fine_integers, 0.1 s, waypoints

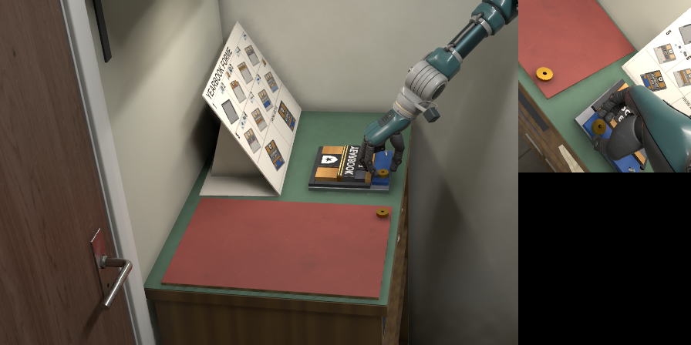R 379 -336 46, -1 -1 -100, 98 19 -2, 29, tips 15 25 124, 24 69 125, 7 69 125, -10 41 62, -22 39 56. Base. Camera 476 1349 1096, 9 -85 -52, -99 -6 -9
37937,-33644,4641,-19944,-24245,281,2901,1485,2459,12400,2357,6857,12529,652,6863,12501,-987,4099,6156,-2166,3937,5594,0,0,0

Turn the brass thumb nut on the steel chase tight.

38047,-33617,4673,-17194,-26285,137,2978,1489,2382,12472,2356,6865,12527,650,6871,12498,-988,4103,6304,-2066,3937,5994,80,-18,1
